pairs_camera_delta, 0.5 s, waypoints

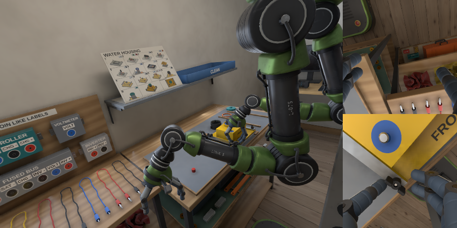R 365 148 921, 7 93 36, 100 -4 -8, 35, tips 0 -28 146, 12 24 147, -12 24 147. L -25 298 548, 15 93 34, -91 26 -31, 109, tips 0 64 146, 12 -63 147, -12 -63 147. Base. Camera 586, -16 -92 -35

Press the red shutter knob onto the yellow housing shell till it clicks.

R: position x=+31 y=-5 z=+2 rotation rx=+0.2 ry=+0.1 rz=+0.0 grip=-3 thumb thumb_x=+0 thumb_y=+2 thumb_z=+0 index index_x=+0 index_y=+0 index_z=+0 middle middle_x=+0 middle_y=+0 middle_z=-1 | L: position x=+0 y=+0 z=+0 rotation rx=-0.1 ry=+0.0 rz=+0.0 grip=+1 thumb thumb_x=+0 thumb_y=+0 thumb_z=+0 index index_x=+0 index_y=+0 index_z=+1 middle middle_x=+0 middle_y=+0 middle_z=+0 | base forward=+0 left=+0 turn_left=+0.0
